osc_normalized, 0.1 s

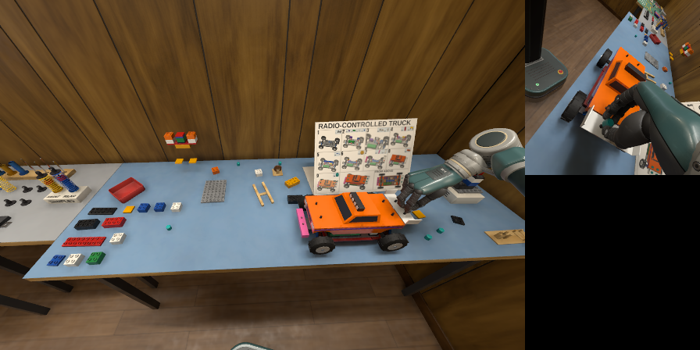R 542 -352 970, -4 2 -100, -24 97 3, 8, tips 15 34 125, 24 56 126, 6 57 126, -10 43 56, -22 42 51. Base. Camera 135 12 1395, 72 16 -67, 21 -98 0

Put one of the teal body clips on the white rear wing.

[0.000, 0.000, -0.013, 0.000, 0.000, 0.000, 1.00, 0.000, 0.000, 0.000, 0.000, 0.000, 0.000, 0.000, 0.000, 0.000, 0.000, 0.000, 0.000, 0.000, 0.000, 0.000, 0.000, 0.000, 0.000]
